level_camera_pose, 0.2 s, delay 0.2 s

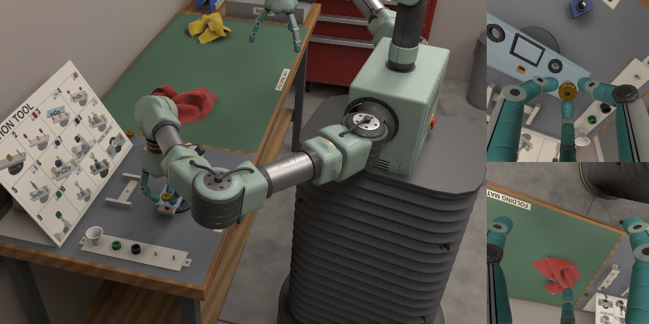R 106 725 1490, 0 100 0, -45 0 -90, 142, tips 0 -82 147, 71 41 147, -71 41 147. L -190 901 996, 0 100 0, 72 0 -70, 30, tips 0 23 147, 20 -11 147, -19 -11 147. Base. Camera 1784, 0 63 78, 100 0 0
R526681622500600500455500410142t500500500i500500500m500500500 L452725499500600500572500430030t500500500i500500500m500500500 B500500500

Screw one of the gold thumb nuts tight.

L453725499500600500570500429024t500495500i495503500m504503500
